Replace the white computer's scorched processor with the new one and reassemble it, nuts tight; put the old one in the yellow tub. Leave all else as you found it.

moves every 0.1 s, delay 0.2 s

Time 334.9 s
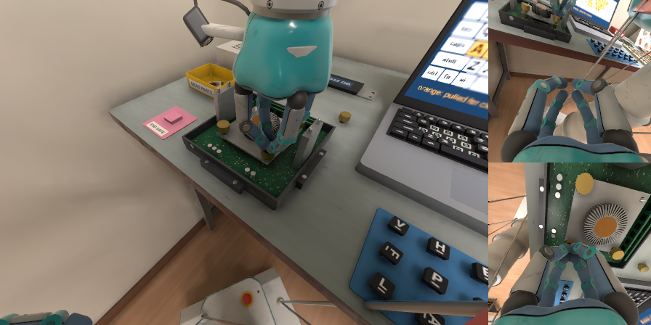C550 R508539292500600500595500530001t500493624i507500624m500507623r493500624e556442324 L468549243581527552541411481013t500514623i513500624m500487624r487500623e387515157 E479550

R500507499499558500500t500506497i493500497m500493497
R500507499499561500500i492500497
R500507499499561500500e502513503
R500507499499561500500r508500497
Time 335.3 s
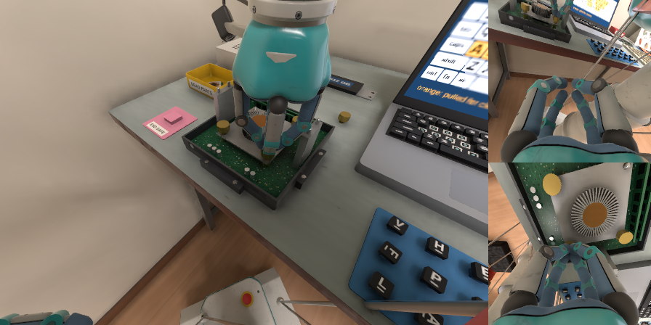C550 R508540293500600501597500476001t500493624i507500624m500508623r493500624e557445325 L468549243581527552541411481013t500514623i513500624m500487624r487500623e387515157 E479550

R500507499499561500500
R500507500499561500500t500507498
R499507500500561500500t500507497i491500496
R499507500500561500500m500492496r508500496
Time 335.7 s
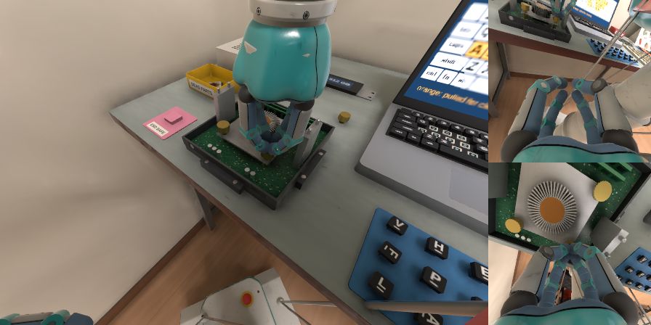C550 R508540293500600500541500409001t500493624i507500624m500508624r494500624e559449326 L468549243581527552541411481013t500514623i513500624m500487624r487500623e387515157 E479550

R500507500499560500500t500507497m500492497e503513502
R500507500499560501500
R499507500499561500500
R499507500499561500500m500492496
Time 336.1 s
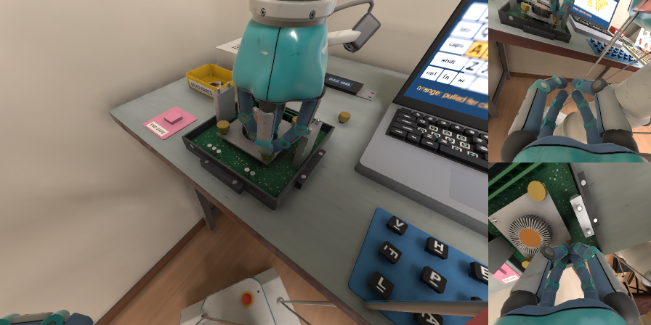C550 R508540293500600500455500411001t500493624i507500624m500508624r494500624e561452326 L468549243581527552541411481013t500514623i513500624m500487624r487500623e387515157 E479550

R499507500499561500500
R499507500500561501500e504515501
R499507500500561501500e504515501
R499507500499561500500e504516501
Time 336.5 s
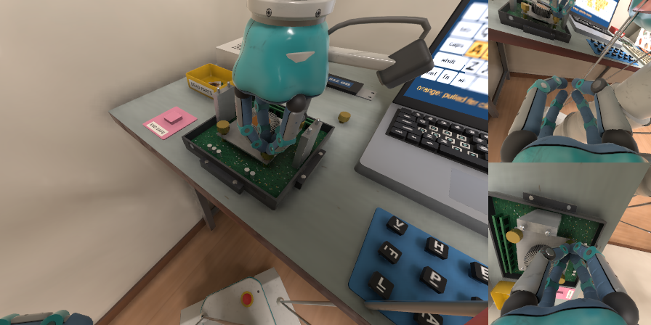C550 R508540293501600500402501479000t500493624i507500624m500507624r494500624e564457327 L468549243581527552541411481013t500514623i513500624m500487624r487500623e387515157 E479550

R499507500499561500500e504516501
R499507500500561501500e503516500
R499507500500561501500
R499507500499561501500
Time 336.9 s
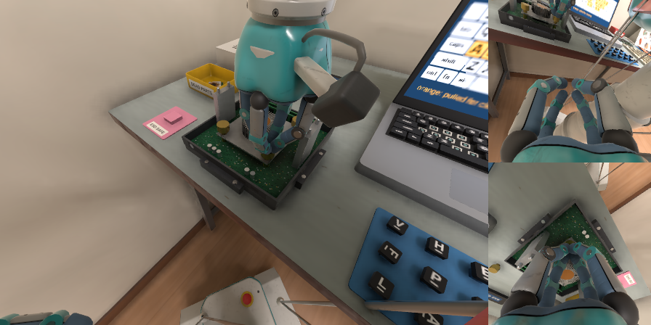C550 R508540293501600500423501564000t500493624i506500624m500507624r494500624e565461327 L468549243581527552541411481013t500514623i513500624m500487624r487500623e387515157 E479550

R499507500499561500500
R499507500500557500500
R499507500500536500500i491500496e501510500
R499507500500514501500
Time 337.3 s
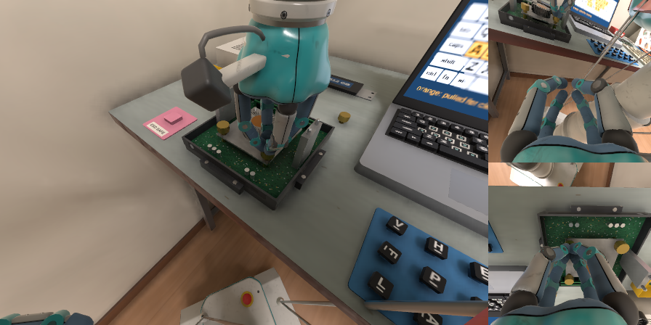C550 R508540293500600500501500600000t500494624i506500624m500507624r493500624e568467327 L468549243581527552541411481013t500514623i513500624m500487624r487500623e387515157 E479550

hold
R499507500500501500500
R499506500
R500500500
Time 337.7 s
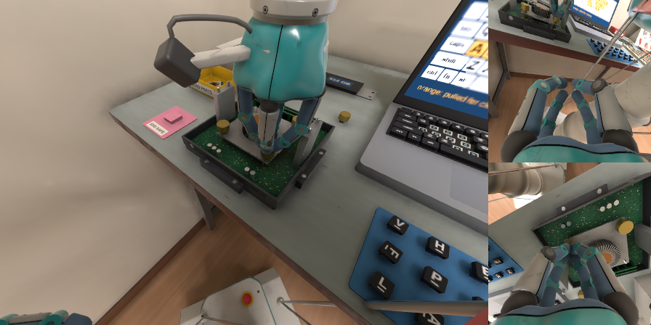C550 R508540293500600500533500595000t500494624i506500624m500507624r493500624e568467327 L468549243581527552541411481013t500514623i513500624m500487624r487500623e387515157 E479550

R500495500500497500500
R500494500500476500500
R500496499500453500500
R500498499500443500500
R500499500500441500500e496489500
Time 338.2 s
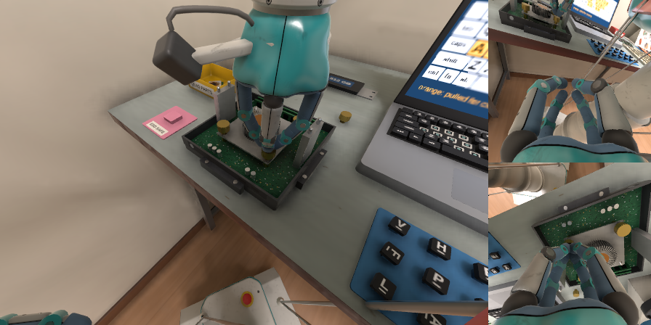C550 R508538292500600500518500598000t500493625i507500625m500507624r493500624e568466327 L468548243581527552541411481013t500514623i513500624m500487624r487500623e387515157 E479550

R500499500501441500500
R500499500501441500500
R501499499500440500500
R500499500500440500500e498491500
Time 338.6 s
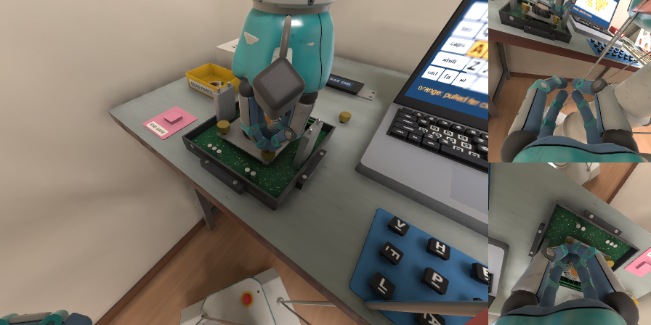C550 R508538292500600500436500577000t500493625i507500625m500507624r493500624e567462327 L468549243581527552541411481013t500514623i513500624m500487624r487500623e387515157 E479550

R500499500500441500500
R500499499500441500500m500493496r508500496
R501499499500441500500i491500495e496491499
R501499500500441500500t500506496
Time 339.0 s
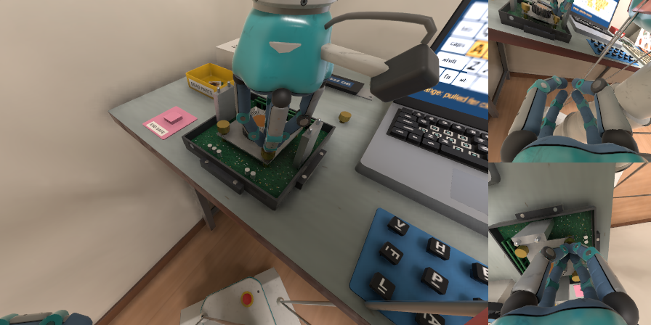C550 R508538293500600500400500498000t500493625i507500625m500507624r493500624e565458327 L468549243581527552541411481013t500514623i513500624m500487624r487500623e387515157 E479550

R500499500501440500500
R500499499501440500500i492500495
R500499499500441500500i492500496e495490499
R500499500500441500500r507500496
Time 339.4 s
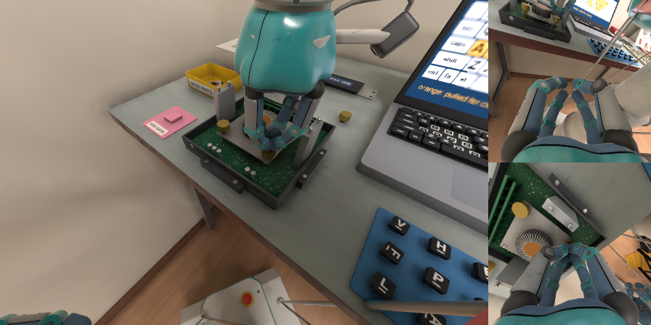C550 R508538293500600500439500421001t500493624i506500625m500507624r493500624e564454327 L468548243581527552541411481013t500514623i513500624m500487624r487500623e387515157 E479550

R500499500500441500500t500506497
R501499499500440500500i492500496
R500498500500440500500
R500499500500441500500
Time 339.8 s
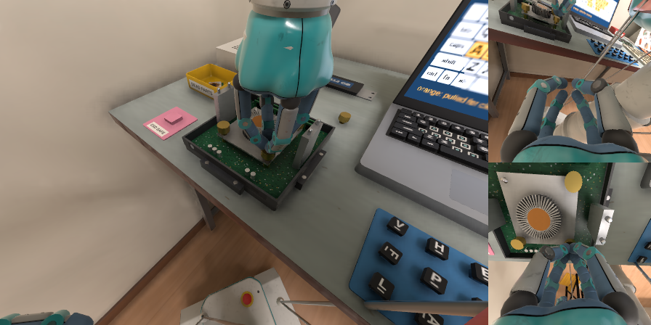C550 R508539292500600500524500403001t500493624i507500625m500507624r493500624e562451326 L468549243581527552541411481013t500514623i513500624m500487624r487500623e387515157 E479550

R500499500501441500500i493500496e494490498
R500499499501440501500t500505497
R500499499500440500500m500494496
R501501500500445500500
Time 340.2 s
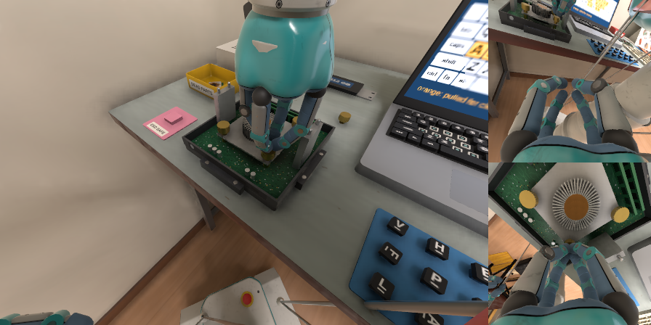C550 R508538293500600500591500458001t500493624i507500625m500507624r493500624e560448325 L468549243581527552541411481013t500514623i513500624m500487624r487500623e387515157 E479550

R501509500500466500500
R500517499500492500500t500505497r506500496
R500514499499523500500i494500497r506500497
R500514499499547500500i493500497
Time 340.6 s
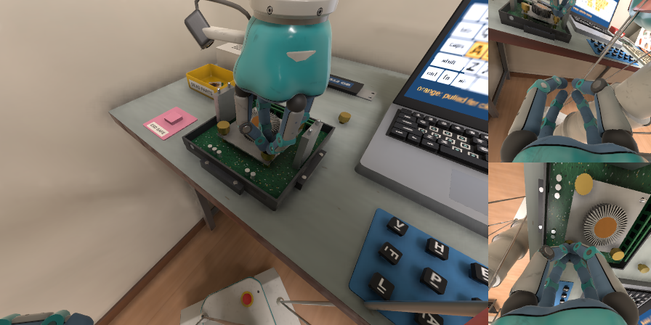C550 R508540293500600501595500530001t500493624i506500624m500508623r493500624e559447325 L468549243581527552541411481013t500514623i513500624m500487624r487500623e387515157 E479550

R500514499499558500500t500506497m500493497r507500497
R500514499499561500500t500506498i492500497
R500514499498561500500e503520503
R499514499498561500500e500518502
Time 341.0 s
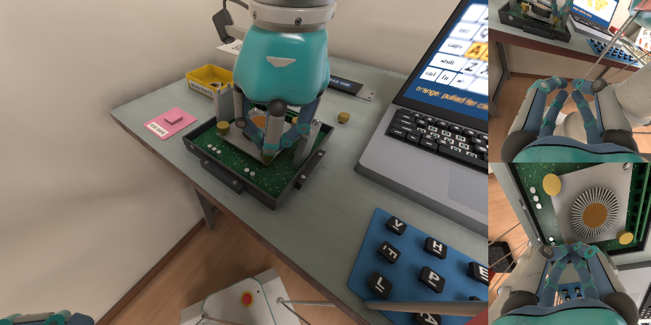C550 R508540293500600501597501476001t500493623i507500623m500508623r494500623e560450326 L468549243581527552541411481013t500514623i513500624m500487624r487500623e387515157 E479550

R499514499498561500500t500506498r508500497e501521502
R499514499498561500500
R499514499498561500500t500507498i491500497m500492497
R499514499499561500500
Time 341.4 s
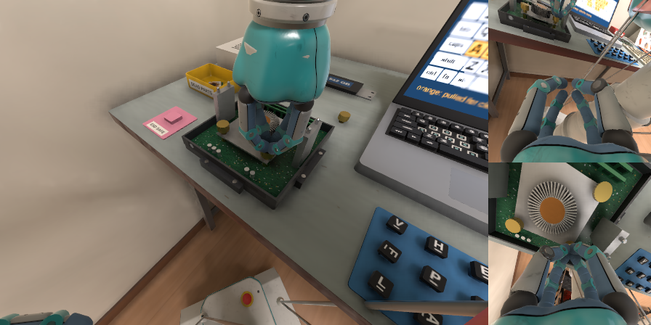C550 R508540293500600501542501409000t500494624i507500623m500507623r494500623e562454327 L468549243581527552541411481013t500514623i513500624m500487624r487500623e387515157 E479550

R499514500499561500500
R499514500498561501500
R499514500498561501500e504523500
R499514500498561501500e504520500
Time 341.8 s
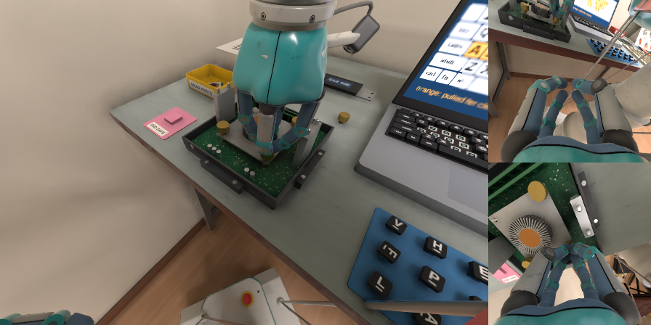C550 R508540293500600502455502411000t500494624i506500624m500507624r494500624e564459327 L468549243581527552541411481013t500514623i513500624m500487624r487500623e387515157 E479550

R499514500498561500500
R499514500499561500500
R500514500499561501500i491500496
R500514501499561501500
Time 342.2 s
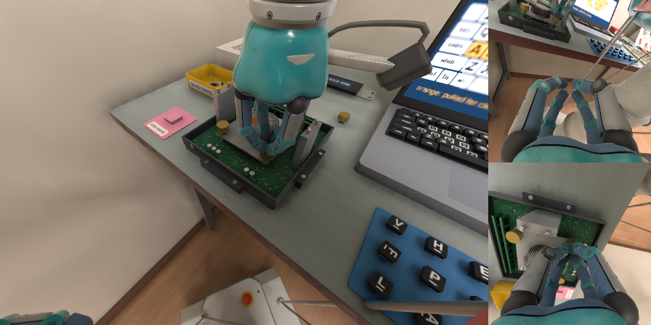C550 R508540293500600500402500479000t500494624i506500624m500507624r493500624e566464328 L468549243581527552541411481013t500514623i513500624m500487624r487500623e387515157 E479550

R500514501499562501500
R500514501499562500500e504521498
R500514501499561500500e504520498
R500514501499561500500e505523497
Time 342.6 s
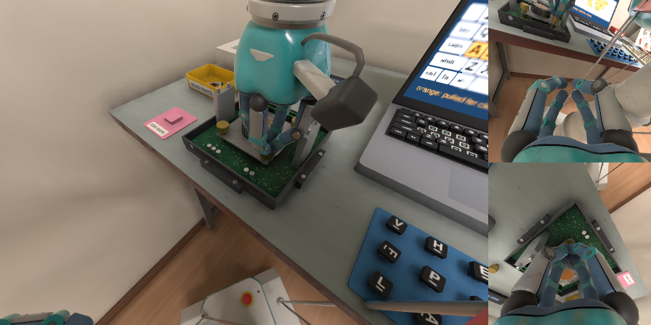C550 R508540293500600500423500563000t500494624i506500624m500507624r493500624e569471327 L468549243581527552541411481013t500514623i513500624m500487624r487500623e387515158 E479550

R500514500500561500500e504523497
R500514500500557500500
R500514501499537500500t500506497
R500514501499515500500
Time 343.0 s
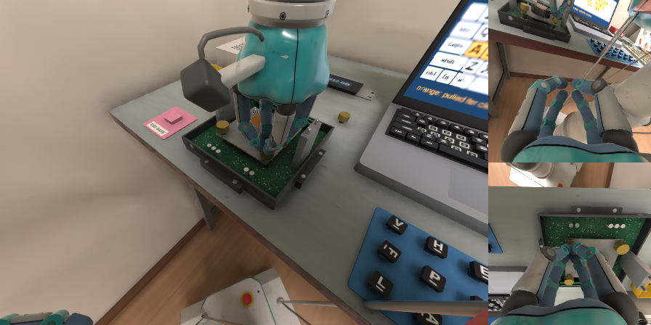C550 R508540293500600500501500600000t500495624i506500624m500507624r494500624e570476327 L468549243581527552541411481013t500514623i513500624m500487624r487500623e387515158 E479550

hold
hold
R500504500
R500495500500498500500
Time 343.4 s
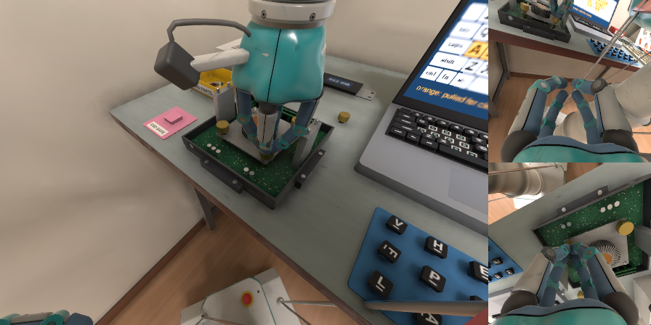C550 R508540293500600500532500595000t500494624i506500624m500507624r493500624e571478326 L468549243581527552541411481013t500514623i513500624m500487624r487500623e387515158 E479550

R500494500500477500500
R500495499501455500500
R500498499501445500500
R501499500500443500500
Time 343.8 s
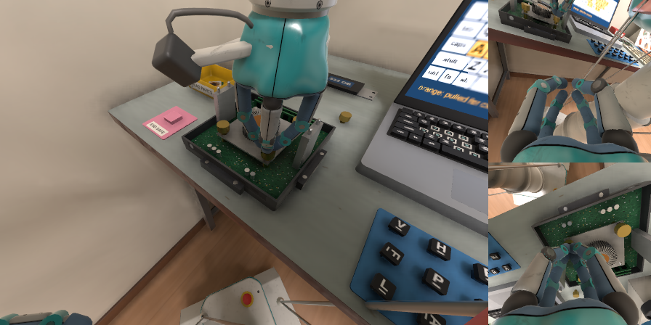C550 R508539292500600500518500598000t500494625i507500625m500507624r493500624e571476326 L468549243581527552541411481013t500514623i513500624m500487624r487500623e387515157 E479550

R501499501500442500500e498488501
R500499500500442500500
R500499499500442500500
R500501499501446500500
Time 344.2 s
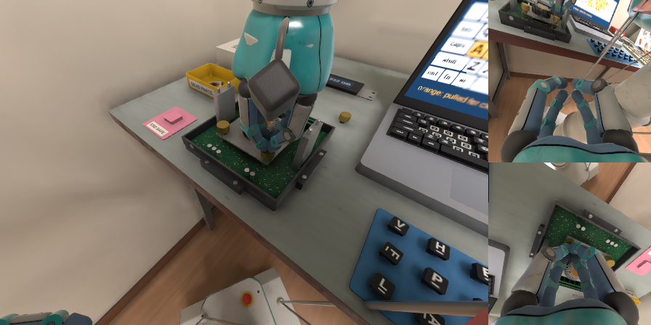C550 R508539292500600500438500578000t500494625i507500625m500507624r493500624e570472327 L468549243581527552541411481013t500514623i513500624m500487624r487500623e387515157 E479550

R500509500501466500500
R500517500500492500500
R500514500499523500500t500506496i492500496e501513499
R500515500499547500500e501518498
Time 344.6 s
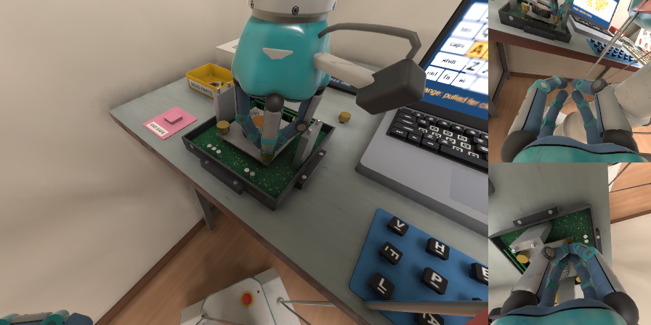C550 R508540292500600500402500517000t500494625i506500624m500507624r493500624e568469327 L468549243581527552541411481013t500514623i513500624m500487624r487500623e387515157 E479550

R500514500499557500500t500507497i491500496e504522498
R501514499499559500500e504523497
R501514499499560500500
R500514498498560500500
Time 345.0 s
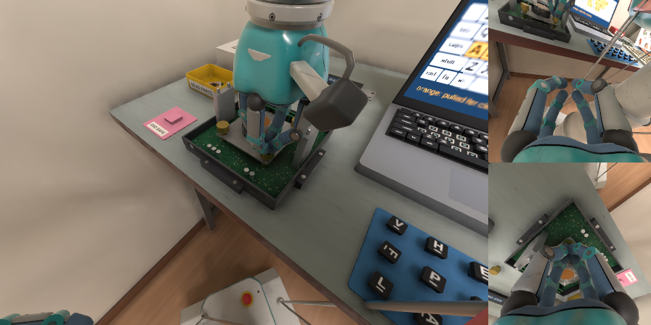C550 R507540293500600501432499573000t500494624i506500624m500507624r494500624e570474327 L468549243581527552541411481013t500514623i513500624m500487624r487500623e387515157 E479550

R500514498498560500500
R500514498499556500500
R500514498499536500500
R500514499499514500500
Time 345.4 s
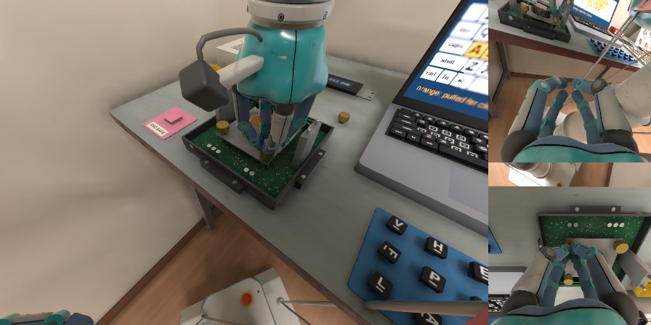C550 R507540293500600500502500600000t500495624i506500624m500507624r494500624e571479326 L468549243581527552541411481013t500514623i513500624m500487624r487500623e387515157 E479550

hold
hold
R501507499
R501500499e500497501
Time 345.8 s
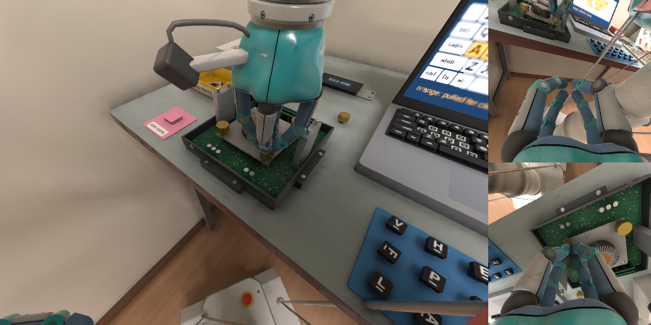C550 R507540293499600501532499595000t500495624i506500624m500507624r494500624e571481325 L468549243581527552541411481013t500514623i513500624m500487624r487500623e387515157 E479550

R502488500500496499500
R504476501500490500500
R510472507500482500500
R518477513500473500500
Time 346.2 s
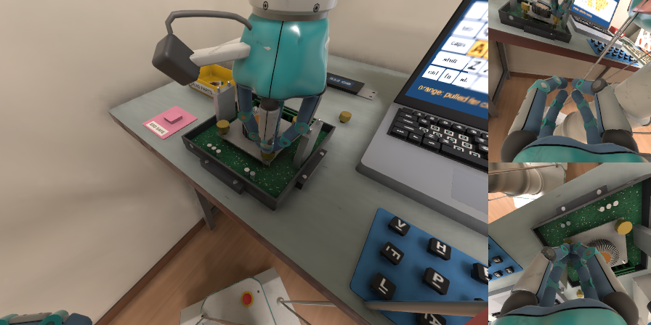C550 R508538292500600500529500596001t500494625i507500625m500507624r493500624e571479325 L468549243581527551541411481013t500514623i513500624m500487624r487500623e387515157 E479550

R526486519500464500500
R531494522500458500500
R532499523500455500500
R531502523501454500500
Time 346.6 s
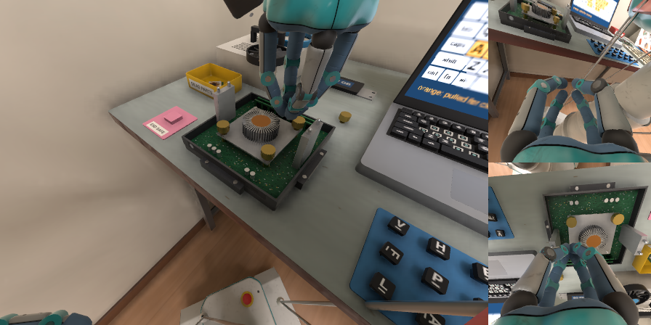C550 R515529298500600500491500600001t500494625i507500625m500507624r493500624e582470325 L468549243581527552541411481013t500514623i513500624m500487624r487500623e387515157 E479550

R530504522501453500500
R530504522500453500500t500507496i491500495
R531504523500454499500
R532505524501456500500t500506496r508500496
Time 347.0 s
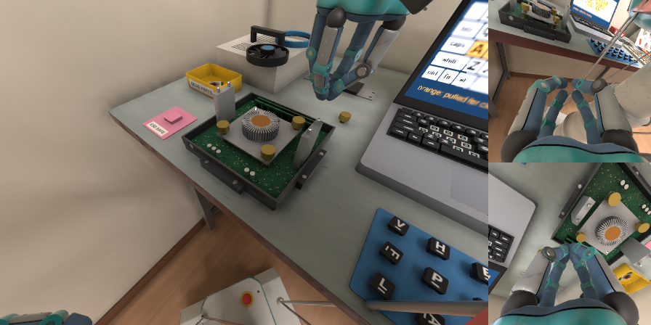C550 R529530308500600500430500571001t500494625i507500625m500507624r493500624e599465320 L468549243581527552541411481013t500514623i513500624m500487624r487500623e387515157 E479550

R529507522501462500500i492500495e524491484
R525509518501469500500m500493496e518493487
R517512513501478500500i492500496
R511513508500486500500
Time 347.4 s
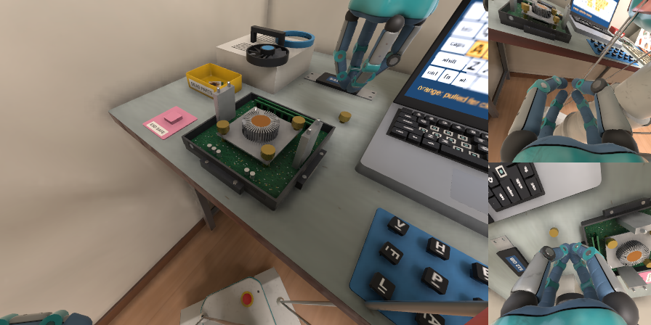C550 R543532318500600500401500515001t500493624i506500625m500507624r493500624e612461313 L468549243581527552541411481013t500514623i513500624m500487624r487500623e387515157 E479550

R505508503500493499500t500506497
Ri492500496r507500496
hold
Rt500505497i493500496
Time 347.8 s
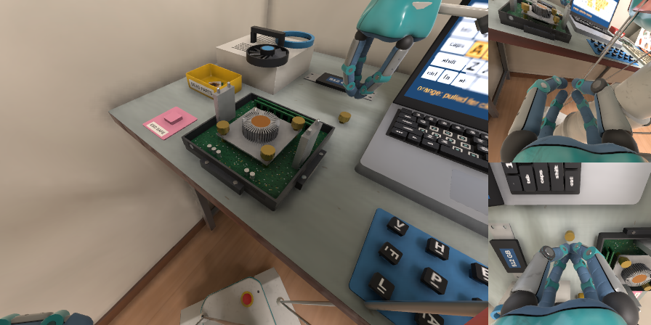C550 R548538322500600500400500492001t500493624i507500625m500507624r493500624e615462310 L468549243581527552541411481013t500514623i513500624m500487624r487500623e387515157 E479550

hold
R500504499t500500498i499500498m500498498r501500498
R500510499t500491499i509500499m500507499r491500499
R500516499t500485499i515500499m500513499r485500499
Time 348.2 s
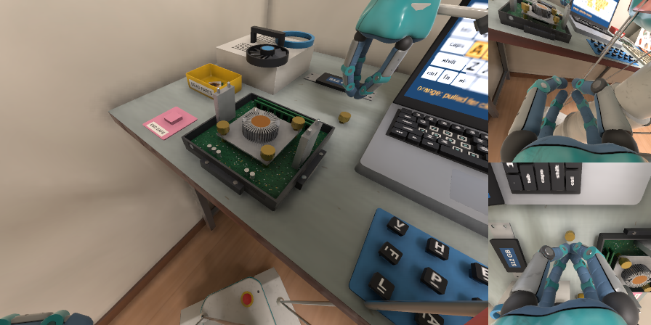C550 R548538322501600500400501491001t500493624i507500624m500507624r493500624e615462310 L468549243581527552541411481013t500514623i513500624m500487624r487500623e387515157 E479550

R500519500500500501500i515500500m500513500r486500500
R500518499i510500501
R501516499t500498500i504500500r496500500
R500512500m500501500r499500500
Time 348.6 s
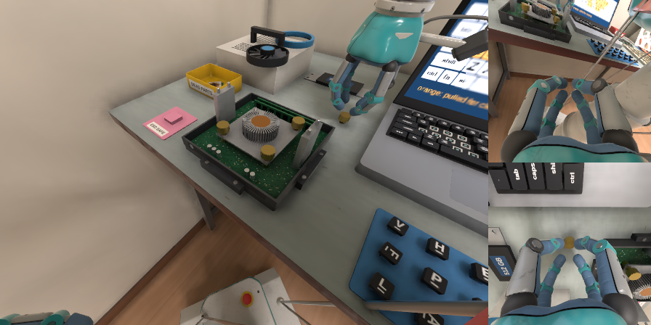C550 R548545322500600500400500491026t500479623i520500623m500519623r480500623e615466311 L468549243581527552541411481013t500514623i513500624m500487624r487500623e387515157 E479550

R500508500
R500503500
hold
R500499499t500501500
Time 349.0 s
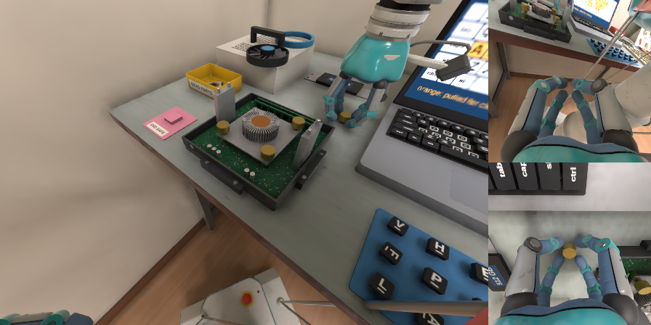C550 R548550322500600500400500491029t500478623i522500623m500521623r478500623e614469311 L468549243581527552541411481013t500514623i513500624m500487624r487500623e387515157 E479550

Ri499500500r501500500
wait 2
Rt500505500i495500500m500495500r505500500
hold
Rt500505500i495500500m500495500r505500500
Rt500505500i495500500m500495500r505500500
Rt500505500i495500500m500495500r505500500
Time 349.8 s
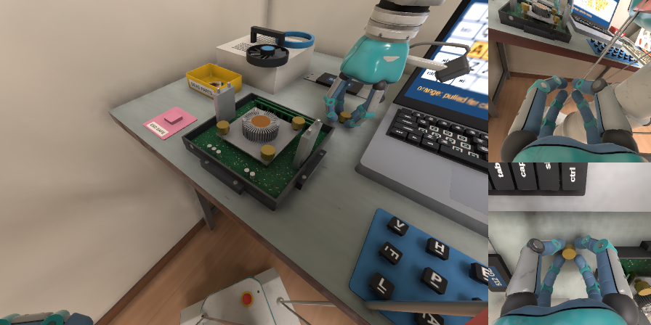C550 R548550322500600500400500491022t500483623i518500623m500518623r482500623e614469311 L468549243581527552541411481013t500514623i513500624m500487624r487500623e387515157 E479550

Rt500505500i495500500m500495500r505500500
Rt500502499i497500498m500496498r503500498
Rt500506496i490500495m500490494r509500495
Rt500510494i485500491m500484491r515500491
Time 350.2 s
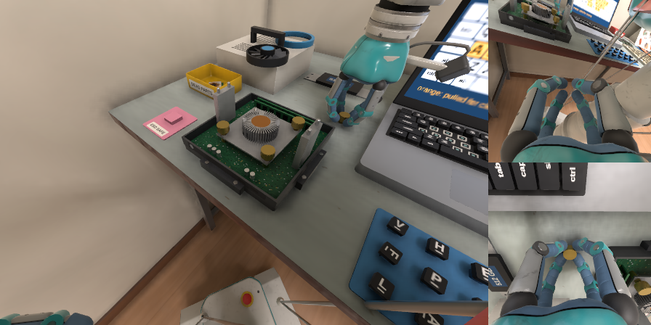C550 R548550322500600500400500491015t500486624i515500624m500515624r485500624e614469311 L468549243581527552541411481013t500514623i513500624m500487624r487500623e387515157 E479550

Rt500512493i483500490m500483490r516500490
R500496500500499500500i484500491r516500491
R500490500500498500500t500511494m500484491r515500492
R497484500500492500500
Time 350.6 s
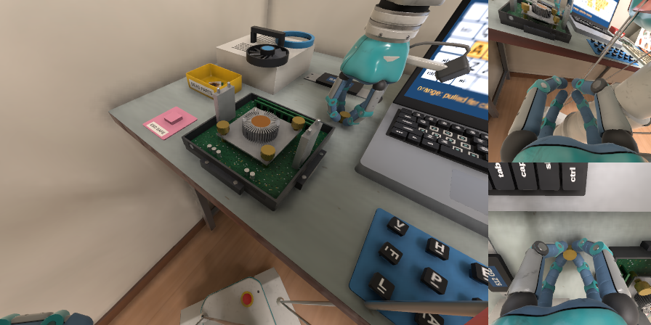C550 R548550322500600500400500491013t500487623i513500623m500514623r487500622e614469311 L468549243581527552541411481013t500514623i513500624m500487624r487500623e387515157 E479550

R491481499500482500500
R483481499500472500500
R477483500501464500500
R475487500501460500500e477495514
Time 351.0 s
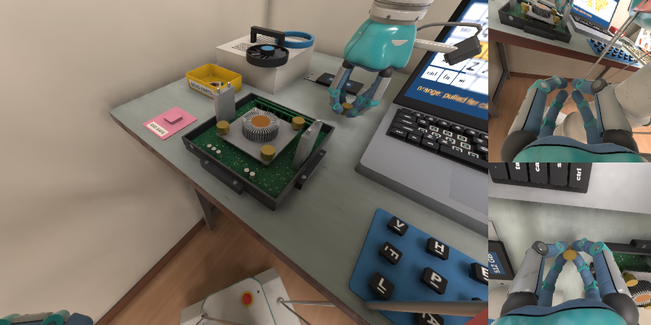C550 R546545322500600500403500478013t500487623i513500623m500514623r487500622e613467312 L468549243581527552541411481013t500514623i513500624m500487624r487500623e387515157 E479550

R475491499500459500500e475496514
R475492499500458500500e478500512
R476493500501458500500
R477494500501458500500
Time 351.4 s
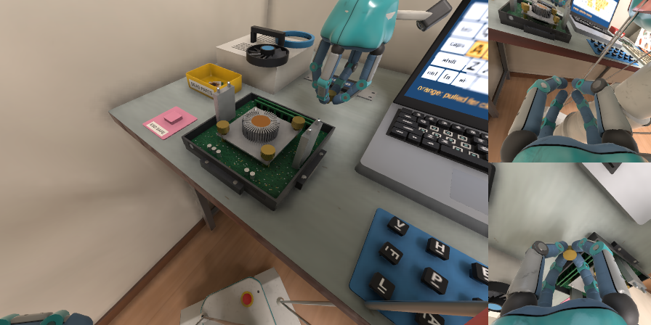C550 R536539322500600500431500428013t500487623i513500623m500514623r487500622e604464318 L468549243581527552541411481013t500514623i513500624m500487624r487500623e387515157 E479550

R477495499500459500500
R476494499500458500500
R476494500501458500500
R475494499501458500500
